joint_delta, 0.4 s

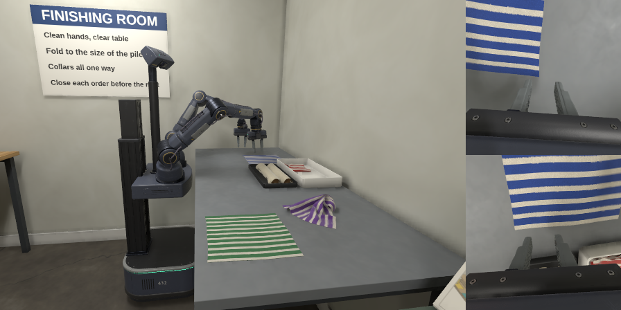R joints -12 49 23 62 -39 78 -52, 587 -40 89, 12 -1 -99, 99 0 12, 35. L joints -6 32 3 80 -23 72 -73, 526 194 77, 0 0 -100, -100 0 0, 35. Torso joints 369. Base. Camera 206 -1507 401, 15 96 -22, 99 -15 1

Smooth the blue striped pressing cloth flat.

R468528499530514490554500 L477542501489492472535500 B500500500
